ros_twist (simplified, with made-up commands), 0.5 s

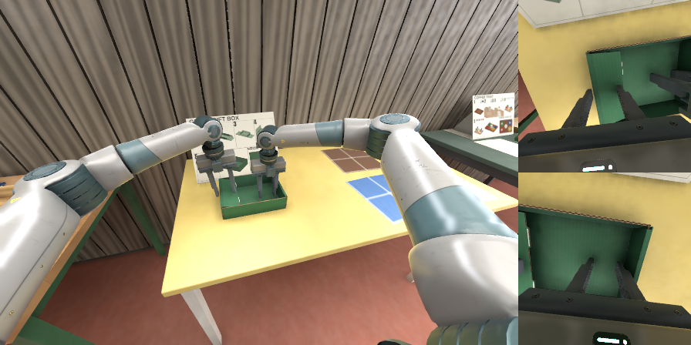R 656 -226 15, 0 0 -100, -7 -100 0, 50. L 668 -54 65, -1 -9 -100, -7 -99 9, 55. Base. Head -17 35. Camera 137 -27 517, 78 -24 -58, -30 -95 0

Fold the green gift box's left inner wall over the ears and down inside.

right_twist: {linear: {x: 0.000, y: 0.000, z: 0.000}, angular: {x: 0.00, y: 0.00, z: 0.00}}
right_gripper: {position: 0.050}
left_twist: {linear: {x: -0.002, y: 0.001, z: -0.014}, angular: {x: 0.05, y: -0.02, z: 0.00}}
left_gripper: {position: 0.052}
cmd_vel: {linear: {x: 0.000, y: 0.000}, angular: {z: 0.000}}
head: {pan: 0.00, tilt: 0.00}
